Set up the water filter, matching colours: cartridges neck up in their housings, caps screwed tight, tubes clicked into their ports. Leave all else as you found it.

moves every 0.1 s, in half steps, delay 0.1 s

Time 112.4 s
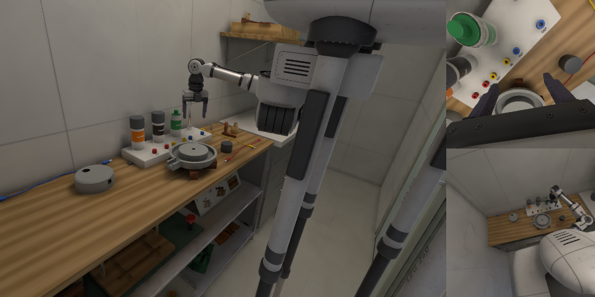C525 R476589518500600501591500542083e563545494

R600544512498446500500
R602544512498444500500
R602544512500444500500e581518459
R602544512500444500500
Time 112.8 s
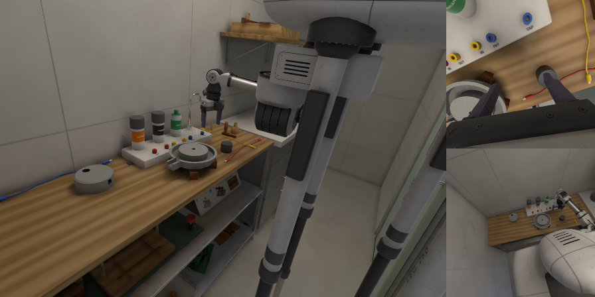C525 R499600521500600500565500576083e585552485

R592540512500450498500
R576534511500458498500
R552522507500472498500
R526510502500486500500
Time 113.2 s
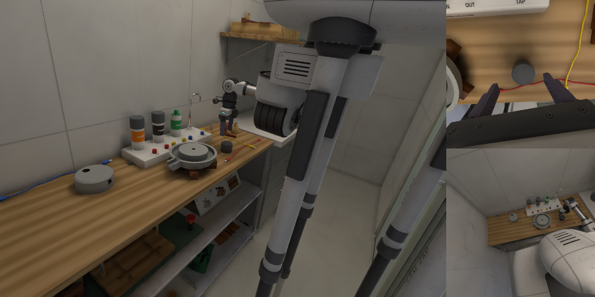C525 R517607523501600500537500593083e596555478

R506502500
hold
hold
hold
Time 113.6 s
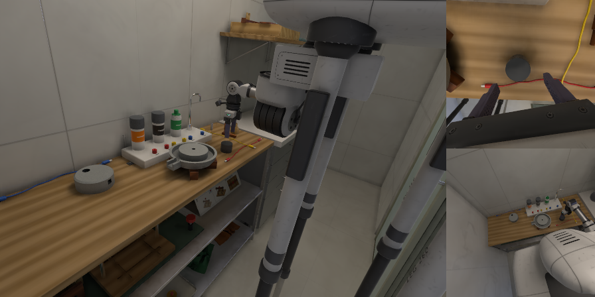C525 R519608523500600500533500594083e597555477

R496516500
R492534498
R490554498e494522500
R490562498500502502500e496524498
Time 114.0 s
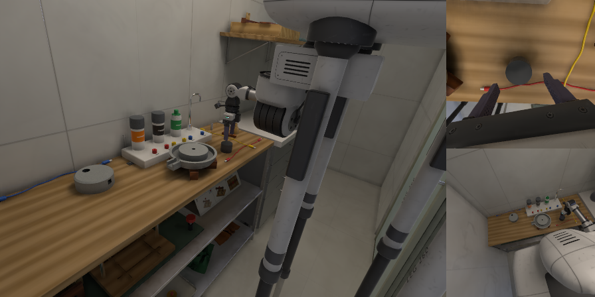C525 R518612523500600500533500594083e596557477

R494564498
R498558498
R500540500
R500526500
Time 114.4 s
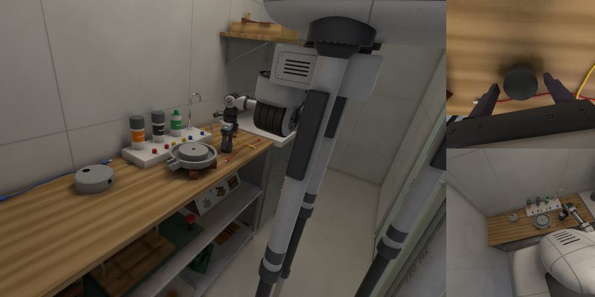C525 R517625523500600500534500594083e595563477

R500510500
R500504500
hold
R500500500500500500460
R500500500500500500460
R500500500500500500460
hold
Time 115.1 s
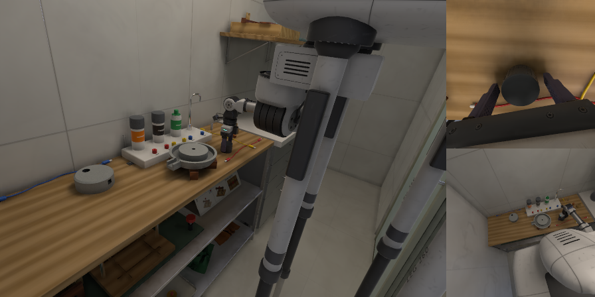C525 R517627523500600500534500594083e595564476

hold
R500502500500500500460
R500502500500500500460
R500502500500500500490
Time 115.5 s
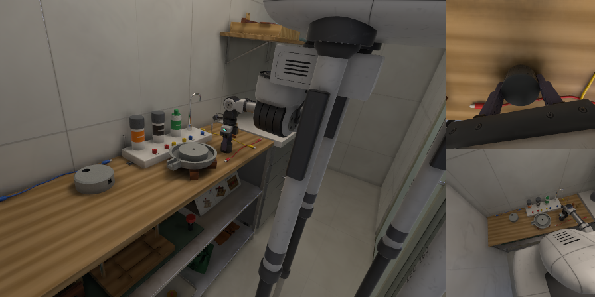C525 R517627523500600500534500594059e595564476

R500502500500500498490
R500502500500500498490
R500502500500500500500
hold
hold
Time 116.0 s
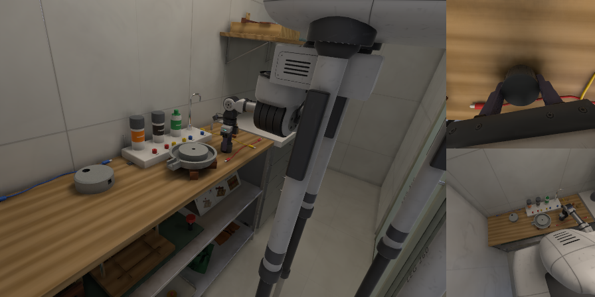C525 R517627523500600500534500594058e595564476

hold
hold
R496480500
R488458502
R462438507500496500500
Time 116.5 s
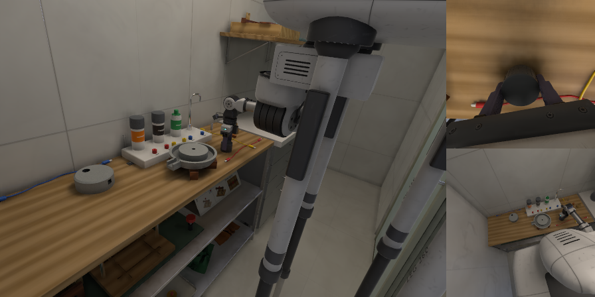C525 R516623523500600500534500594058e594562477

R438432509500492500500e451462541
R416430512500490500500e433458549
R410430514500490500500e423458549
R406434514500490500500e417464546
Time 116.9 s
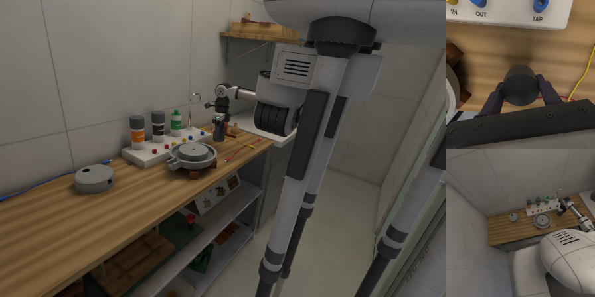C525 R503611525500600500529500596058e587557483

R408436514500490500500e417466540
R406438514500490500500e417464534
R406438516502490500500e411466530
R404440516502490500500
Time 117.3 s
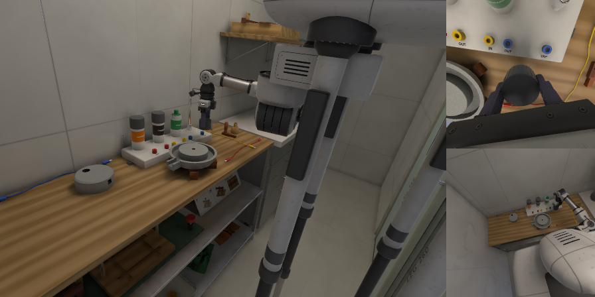C525 R482596528500600500522500598058e565548493

R404440514502490500500e404462520
R404442514500490500500e404460512
R406442514500492500500e404460506
R418454513500492500500
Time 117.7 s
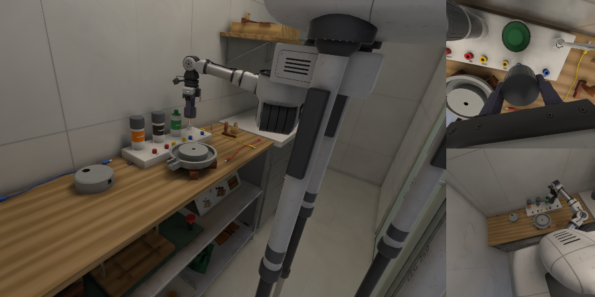C525 R462584530501600500515500599058e545540496

R434464511502494500500
R464480505502496500500
hold
hold
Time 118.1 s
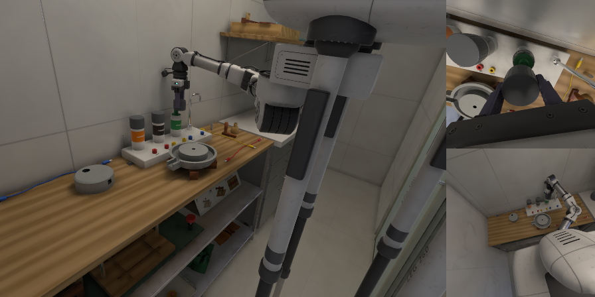C525 R453579531501600501512499599058e535537496

hold
hold
R494500504500484500500
R488502510500466502500
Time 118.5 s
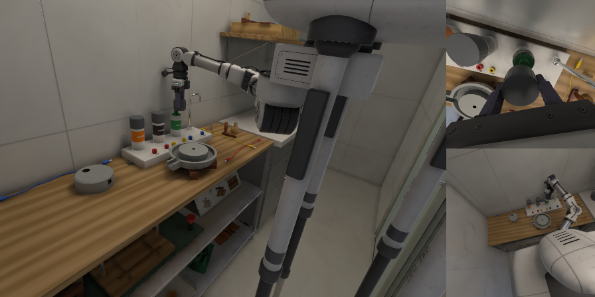C525 R454579532501600501511499599058e535537496

R482502514500448502500
R482504514500438502500e478496498
R482506512500432500500e478496496
R486512512500432500500e482500496
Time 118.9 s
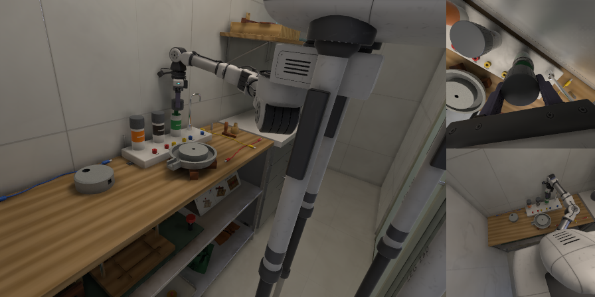C525 R450580534500600500474500597058e532537495

R490522508500432500500e488510498
R494528504500434500500e494514500
R498532502500442500500e502518500
R500532500502454502500e502516504
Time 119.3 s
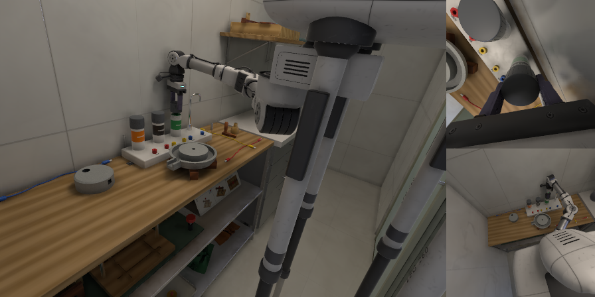C525 R448584536500600500433500575058e529538495

R500526500502474502500
R500518500500490500500
hold
hold
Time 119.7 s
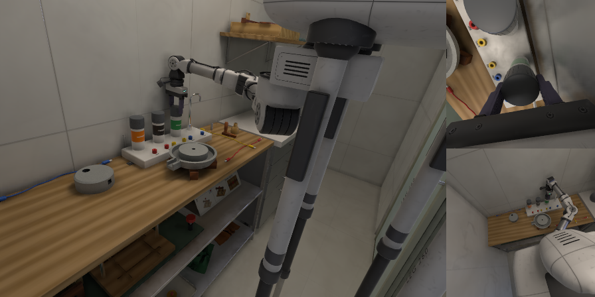C525 R448589536500600500422499562058e529541495

hold
R498504500500548500500
R498504500500594500500e500504500
R498506500500618500500
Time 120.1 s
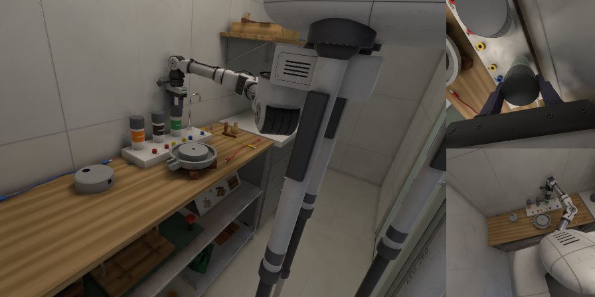C525 R449589536499600500444499583058e529542495

R498506502500620500500e498502500
R498506502498622500500
R498506502498624500500e498502500
R498506502498622500500
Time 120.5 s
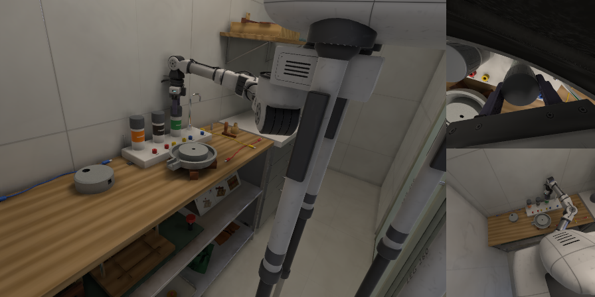C525 R449589535500600501523499597058e529542495

R498506502498622500500
R498506502498622500500
R498506502498622500500
R498506502498622500500e502496502
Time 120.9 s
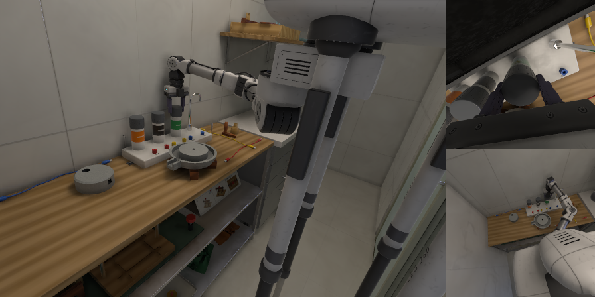C525 R448589535500600501587500549058e529544495

R498506502498622502500
R498506502498624502500e500496502
R498506502498616502511
R500506502498578502500
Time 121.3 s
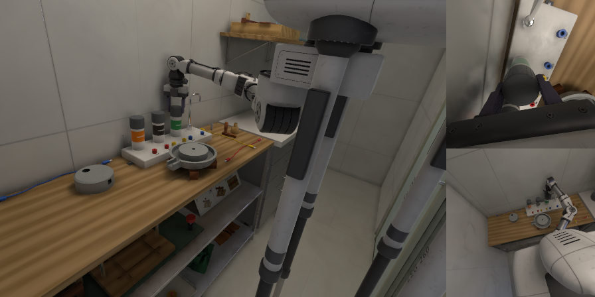C525 R448589535500600501595500469058e529543495

R500506502498528502500
R500506502498464502500
R500504502500414502500
R500498500500388502500
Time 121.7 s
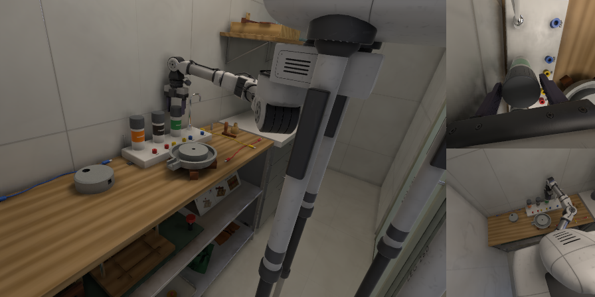C525 R448590536499600500599501483069e529544495

R500498498500382500500
R500500500500380500500
R500500500500380500500
R500500500500380500500
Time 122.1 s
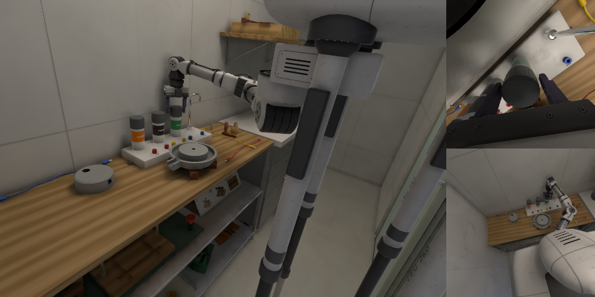C525 R448590536499600500579501561069e529545495

R500500500502380500500
R498500500502380502500
R500500500500380500500
R500500500500380500500
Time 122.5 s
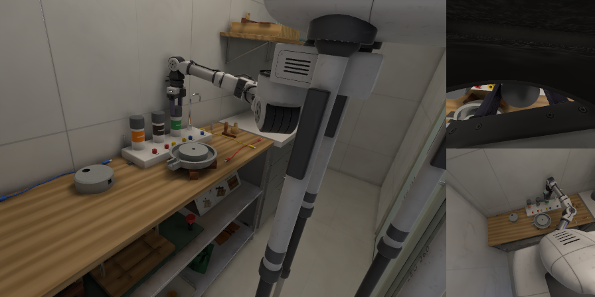C525 R448590536499600500518500598069e529546495

R500500500500380500500
R500500500500382500500
R500500500502390500460
R500500500502428500460
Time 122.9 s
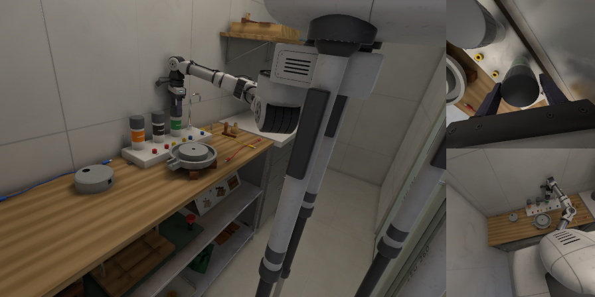C525 R448590536500600500440500580069e529546495

R500500500500480500460
R500500500500542500500
R500500500500590500460
R498502502500614500490
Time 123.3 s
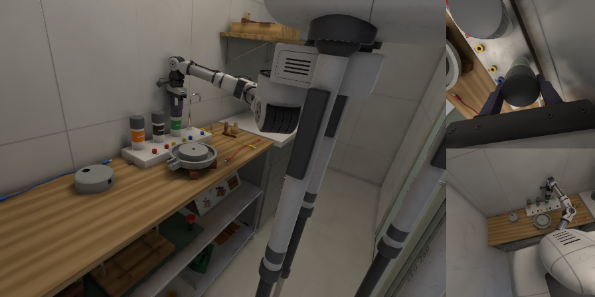C525 R449589536500600500446500584059e528547495

R498502502500618500490
R498502502500618500490
R498502502500620500500
R498502502500620500500
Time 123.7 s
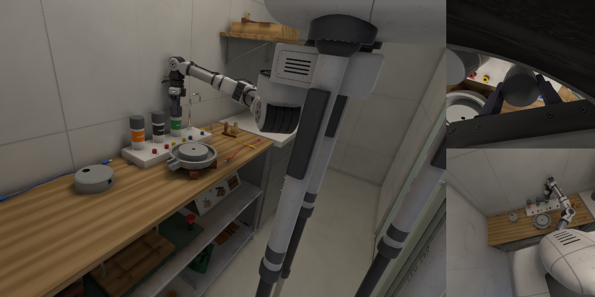C525 R449590535499600501525500597058e528551495

R498502502500614500500e512438506
R498502502500590500500
R500500502498562500500
R498500502500544500500
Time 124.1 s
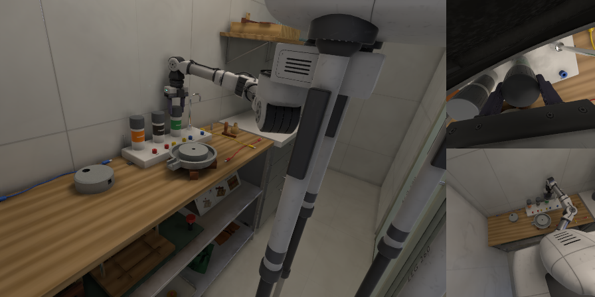C525 R448590535500600501575500566058e529543495

R498500502500540500500
R498500502498540500500e498492500
R498500502498544500500
R498500502498570500500
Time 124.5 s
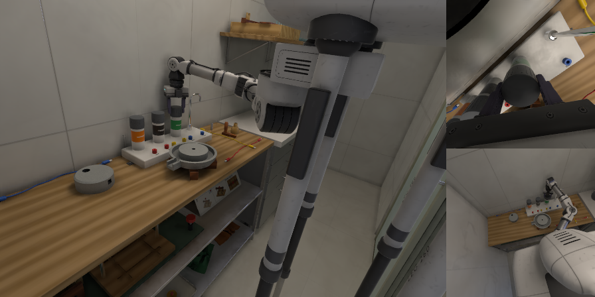C525 R448590535500600501592500539058e529543495

R498502502498598500500e498502500
R500502502498616500500
R500502502498612500500e500500500
R500502502500574500500
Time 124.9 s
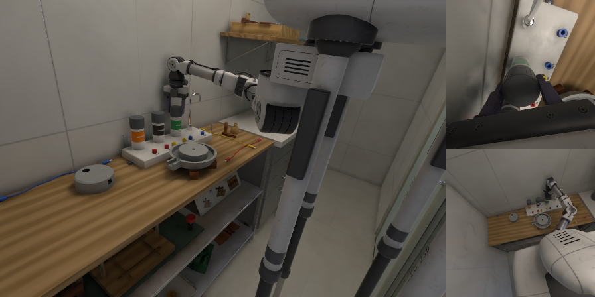C525 R448590535500600501595500469058e529543495

hold
hold
R500500502500502502500
hold
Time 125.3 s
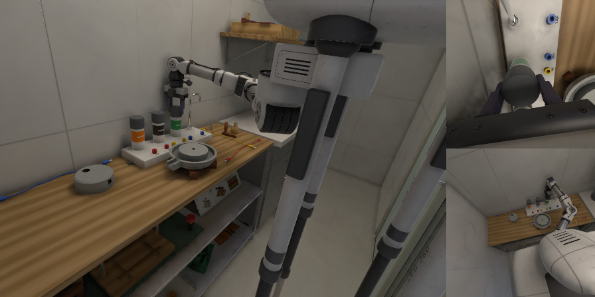C525 R448590535500600501590501456058e529543495

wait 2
R500500502500502500511
R500500502500496500500
R500500502500456502500
R500500502500412500500
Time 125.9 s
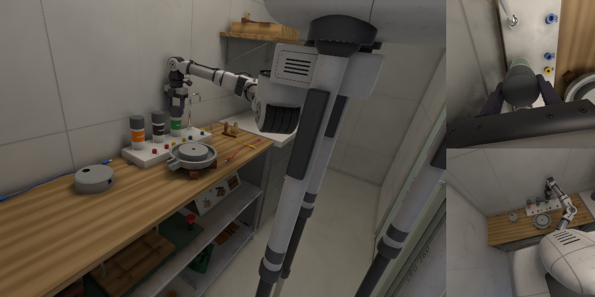C525 R448590535500600501591500459058e529543495

R500500502500386500500e500496502
R500500500500380502500
R500500500500380502500
R500502500500380500500
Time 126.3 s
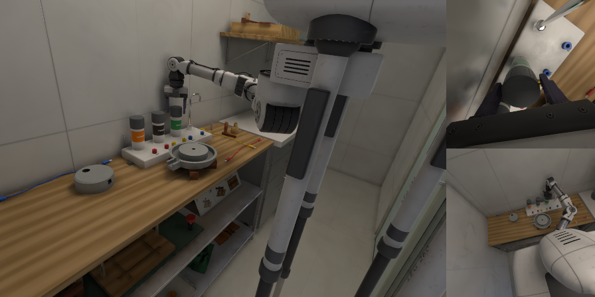C525 R448590536499600501597500524069e529543495

R498500500500380500500
R500500500500380500500
R500500500500380500500
R500500500500380500500
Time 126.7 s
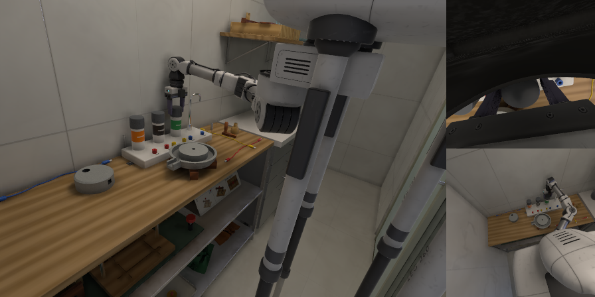C525 R448590536499600500547500588069e529544495

R500500500502380500500
R500500500502380500500
R500500500502380500500
R500500500500388500460
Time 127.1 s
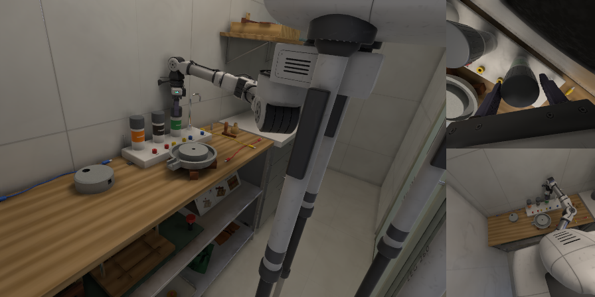C525 R448590536499600500457499590069e529545495

R500500500500430500460
R500500500500482500460
R500500500500544500500
R500500500500588500460
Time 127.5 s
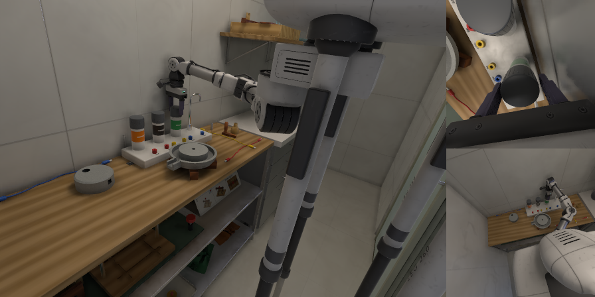C525 R448590536499600500425499567061e529546495

R498500500500612500490
R498500500500618500490
R498500500500620500490
R498500502500620500500
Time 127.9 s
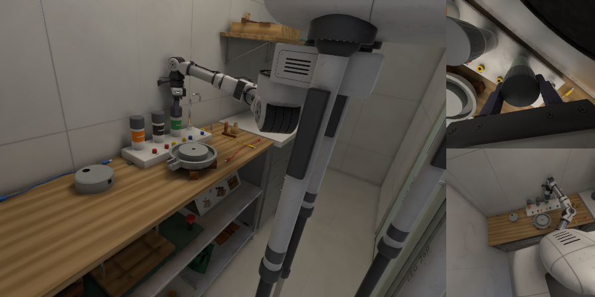C525 R449590536500600500494499600058e528549495

R498500502500620500500
R498500502500620500500
R498500502500620500500e512438506
R498500502498620500500e514430506
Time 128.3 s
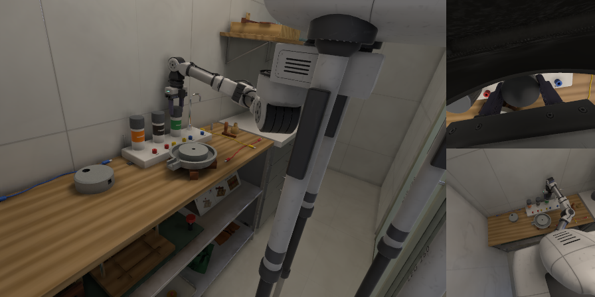C525 R449590535500600501569500572058e529548495

R498500504498620500500
R498500502498620500500e500500500
R498500502500620500500
R500500502500612500510e500500500
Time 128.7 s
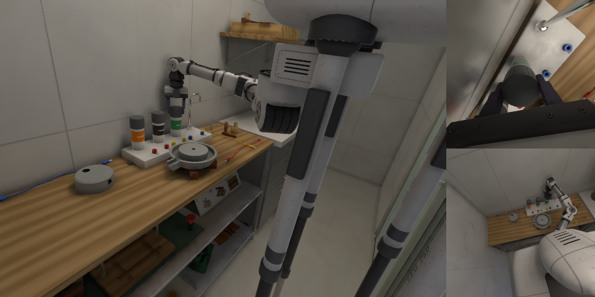C525 R448590535500600501600500498058e529543495

R500500504500576500500
R500500504500528500500
R500500502500464502500
R500500502500414500500e500496502
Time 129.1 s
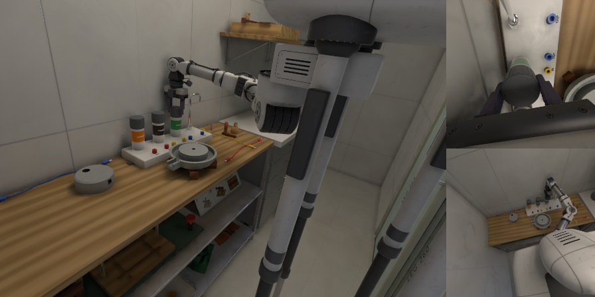C525 R448590535500600501590500457058e529544495

R500500500500386500500
R500500500500380500500
R500500500500380500500
R500500502500380500500
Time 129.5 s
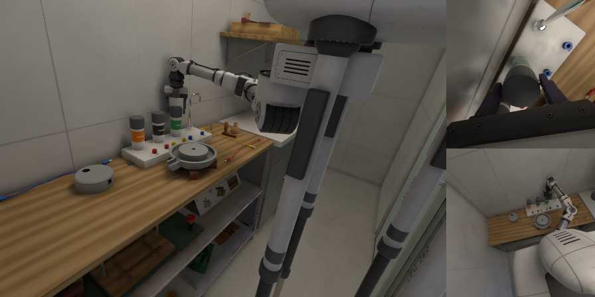C525 R448590536499600500594501534068e529544495

R500500500500380500500
R500500500500380500500
R500500500500380500500
R500500500500382500500
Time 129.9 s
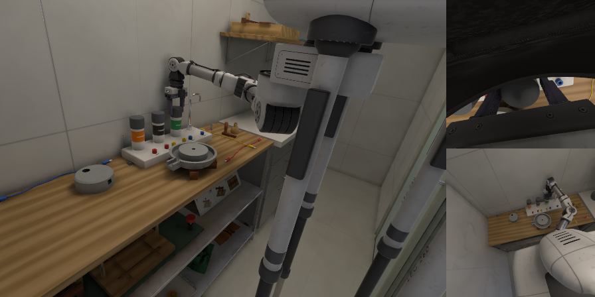C525 R448590536499600500538500593068e529545495

R500502500502382500500
R500500500502380500500
R500500500500380500500
R500500500500388500460
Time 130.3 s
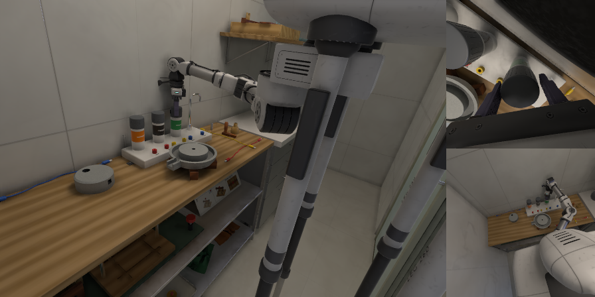C525 R448590536500600501467499594068e529546495

R500500500500428502460
R500500500500480500460
R500500500500544500460
R498500500500590500490
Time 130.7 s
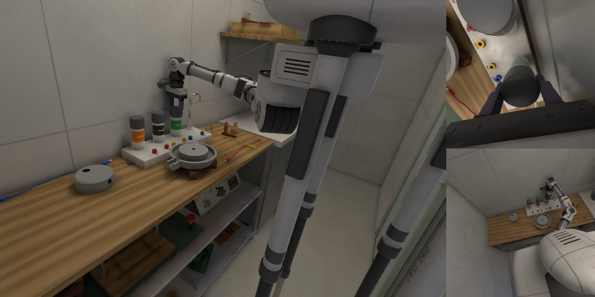C525 R448590536499600500427499568058e529547495

R498500500500614500490
R498500500500618500490
R498500502500620500500
R498500502498620500500
